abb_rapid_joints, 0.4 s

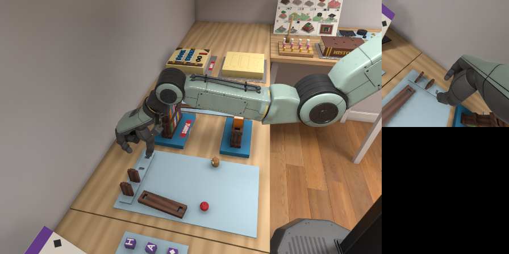R joints 1 35 66 -5 -65 7, 808 -14 148, -1 -2 -100, 99 -14 -1, 27, tips 19 24 149, 19 88 150, 8 52 89, -13 49 79. Torso joints 799. Camera 582 487 690, 9 -75 -66, -100 -9 -3
MoveAbsJ [1.1,34.9,65.9,-5.4,-64.6,7.3], vmax, fine, tool0;
g_MoveTo 26.7;
Set_thumb [19.3,24.1,148.6];
Set_index [19.2,88.1,150.2];
Set_middle [8.3,51.9,89.2];
Set_ring [-13.3,48.5,79.4];
Set_torso [799.3];

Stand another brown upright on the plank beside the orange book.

MoveAbsJ [0.0,39.7,49.2,-6.2,-51.3,10.3], vmax, fine, tool0;
g_MoveTo 26.5;
Set_index [19.1,87.6,150.2];
Set_middle [8.2,51.6,88.7];
Set_ring [-13.3,48.0,79.3];
